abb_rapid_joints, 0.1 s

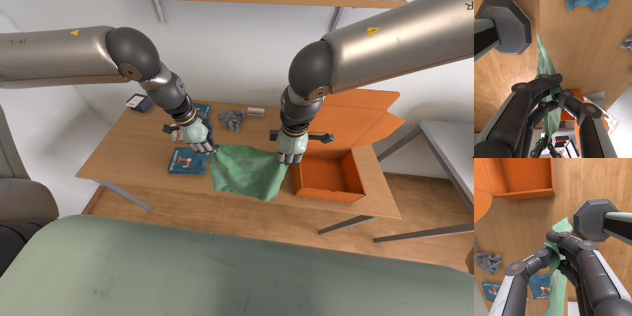R joints 130 19 -119 127 -67 18 12, 416 -117 1203, 10 -15 -98, -99 0 -10, 0, tips 0 -4 144, 23 -1 145, 0 10 150, -23 -1 145. L joints 108 51 -96 133 -73 9 -6, 420 137 1205, 11 -24 -96, 99 0 11, 0, tips 0 7 146, 23 5 144, 0 -8 149, -23 5 144. Torso joints 918. Base. Head 7 57. Camera 117 8 1631, 54 7 -84, 13 -99 0
T_ROB_R: MoveAbsJ [129.5,19.0,-119.0,126.8,-66.5,17.8,11.5], vmax, fine, tool0;
T_ROB_R: g_MoveTo 0.0;
T_ROB_R: Set_thumb [0.0,-3.8,143.7];
T_ROB_R: Set_index [23.0,-0.7,144.6];
T_ROB_R: Set_middle [0.0,10.4,149.6];
T_ROB_R: Set_ring [-23.0,-0.8,144.6];
T_ROB_L: MoveAbsJ [107.6,50.7,-96.0,132.6,-73.1,9.0,-6.0], vmax, fine, tool0;
T_ROB_L: g_MoveTo 0.0;
T_ROB_L: Set_thumb [0.0,6.9,145.6];
T_ROB_L: Set_index [23.0,4.6,144.1];
T_ROB_L: Set_middle [0.0,-7.9,149.2];
T_ROB_L: Set_ring [-23.0,4.6,144.5];
Set_torso [917.6];
Set_base [0.0,0.0,0.0];
Set_head [7.4,57.3];

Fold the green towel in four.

T_ROB_R: MoveAbsJ [129.5,19.0,-119.1,126.6,-66.5,17.8,11.3], vmax, fine, tool0;
T_ROB_R: Set_thumb [0.0,3.5,139.7];
T_ROB_R: Set_index [23.0,-1.0,144.5];
T_ROB_R: Set_middle [0.0,-2.0,144.2];
T_ROB_R: Set_ring [-23.0,-1.1,144.4];
T_ROB_L: MoveAbsJ [107.5,50.7,-96.0,132.4,-73.1,9.1,-6.3], vmax, fine, tool0;
T_ROB_L: g_MoveTo 0.5;
T_ROB_L: Set_thumb [0.0,-4.1,139.6];
T_ROB_L: Set_index [23.0,4.0,143.8];
T_ROB_L: Set_middle [0.0,4.9,144.1];
T_ROB_L: Set_ring [-23.0,4.6,143.8];
Set_base [-0.8,-0.1,0.0];
Set_head [7.5,57.2];
